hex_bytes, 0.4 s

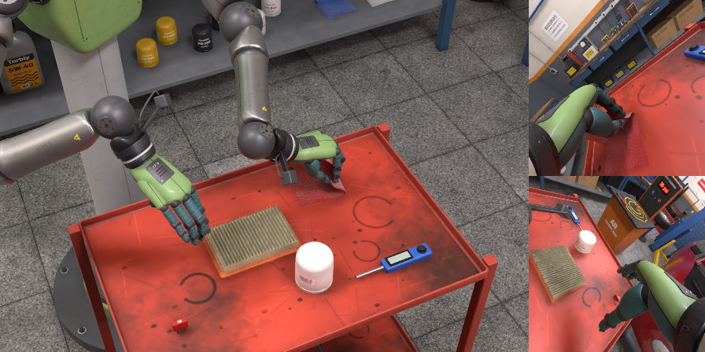R -179 1084 943, 0 100 0, 81 0 -59, 96, tips 15 -12 123, 21 106 124, 4 106 125, -13 107 122, -28 104 102. L 113 1223 1168, 29 95 12, -88 32 -36, 0, tips 14 -36 124, 24 -50 126, 6 -51 125, -10 -43 56, -22 -42 51. Camera 1275, -2 72 69, 100 2 0

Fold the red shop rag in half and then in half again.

80080080080080080000080080080080080080080080080080080080080080080080A88484083B7F27FCFFF800800800800800800800800800800800800800800800
